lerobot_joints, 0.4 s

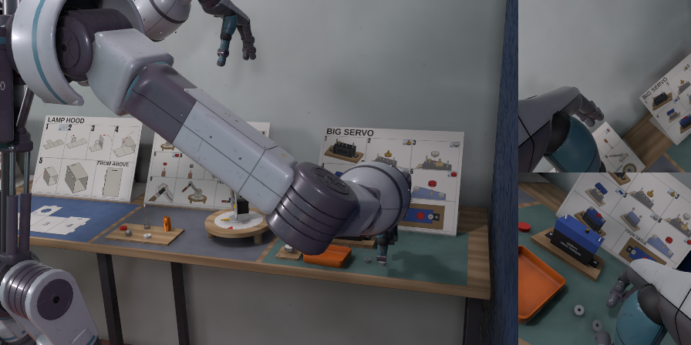R joints 9 59 -13 90 64 -42 -8, 585 -549 31, 0 0 -100, 98 22 0, 24, tips 25 27 134, 25 88 135, 9 54 89. L joints 85 15 -58 109 43 -113 69, 636 -95 513, 0 0 -100, -100 0 0, 119, tips 21 14 152, 30 -130 154, 6 -130 154. Torso joints 553. Base. Camera -727 -1016 704, 80 51 -31, 52 -85 -5
{"right_j1.pos": 9.5, "right_j2.pos": 59.0, "right_j3.pos": -12.8, "right_j4.pos": 90.4, "right_j5.pos": 63.5, "right_j6.pos": -41.6, "right_j7.pos": -8.5, "right_grip.pos": 20, "right_thumb_x.pos": 24.5, "right_thumb_y.pos": 26.8, "right_thumb_z.pos": 133.7, "right_index_x.pos": 25.4, "right_index_y.pos": 88.4, "right_index_z.pos": 134.9, "right_middle_x.pos": 9.0, "right_middle_y.pos": 53.6, "right_middle_z.pos": 88.8, "left_j1.pos": 85.4, "left_j2.pos": 15.1, "left_j3.pos": -57.9, "left_j4.pos": 109.5, "left_j5.pos": 43.3, "left_j6.pos": -113.4, "left_j7.pos": 69.2, "left_grip.pos": 100, "left_thumb_x.pos": 21.4, "left_thumb_y.pos": 13.5, "left_thumb_z.pos": 151.9, "left_index_x.pos": 29.9, "left_index_y.pos": -129.6, "left_index_z.pos": 153.6, "left_middle_x.pos": 5.8, "left_middle_y.pos": -130.2, "left_middle_z.pos": 154.5, "t1.pos": 553.0, "forward.pos": 0.0, "left.pos": 0.0, "turn_left.pos": 0.0}

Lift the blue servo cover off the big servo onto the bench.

{"right_j1.pos": 12.4, "right_j2.pos": 61.4, "right_j3.pos": -12.0, "right_j4.pos": 96.5, "right_j5.pos": 61.7, "right_j6.pos": -47.8, "right_j7.pos": -1.8, "right_grip.pos": 28, "right_thumb_x.pos": 22.3, "right_thumb_y.pos": 20.5, "right_thumb_z.pos": 138.6, "right_index_x.pos": 23.7, "right_index_y.pos": 94.9, "right_index_z.pos": 139.8, "right_middle_x.pos": 8.9, "right_middle_y.pos": 54.7, "right_middle_z.pos": 92.8, "left_j1.pos": 85.3, "left_j2.pos": 15.1, "left_j3.pos": -57.9, "left_j4.pos": 109.3, "left_j5.pos": 43.3, "left_j6.pos": -113.3, "left_j7.pos": 69.1, "left_grip.pos": 100, "left_thumb_x.pos": 21.4, "left_thumb_y.pos": 13.5, "left_thumb_z.pos": 151.9, "left_index_x.pos": 29.9, "left_index_y.pos": -129.6, "left_index_z.pos": 153.6, "left_middle_x.pos": 5.8, "left_middle_y.pos": -130.2, "left_middle_z.pos": 154.5, "t1.pos": 553.0, "forward.pos": 0.0, "left.pos": -0.1, "turn_left.pos": 0.0}
